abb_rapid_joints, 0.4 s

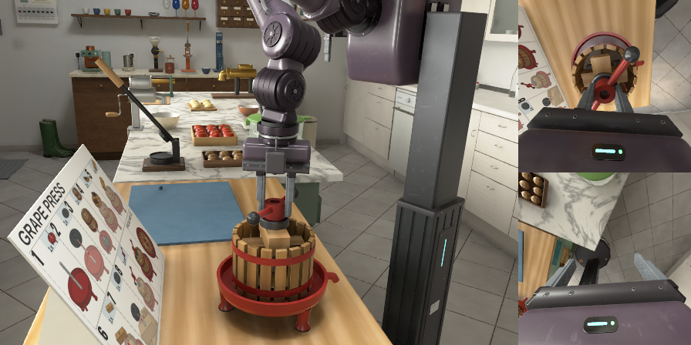R joints -37 137 51 118 -74 33 156, 422 -206 395, 0 0 -100, 0 -100 0, 110. L joints -17 110 -127 94 54 16 47, -141 615 196, 0 0 -100, -72 -70 0, 35. Torso joints 904. Base. Camera -675 1121 500, 72 -63 -31, -65 -76 3
T_ROB_R: MoveAbsJ [-36.6,137.0,50.9,117.6,-74.2,32.9,156.0], vmax, fine, tool0;
T_ROB_R: g_MoveTo 110.0;
T_ROB_L: MoveAbsJ [-17.4,109.8,-126.9,93.8,54.3,16.5,47.2], vmax, fine, tool0;
T_ROB_L: g_MoveTo 35.3;
Set_torso [903.5];
Set_base [0.0,0.0,0.0];

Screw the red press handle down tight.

T_ROB_R: MoveAbsJ [-36.6,136.9,50.9,117.6,-74.2,32.9,156.0], vmax, fine, tool0;
T_ROB_L: MoveAbsJ [-24.3,107.9,-123.6,93.1,58.2,14.4,6.5], vmax, fine, tool0;
T_ROB_L: g_MoveTo 22.1;
Set_base [-0.1,-0.1,0.0];
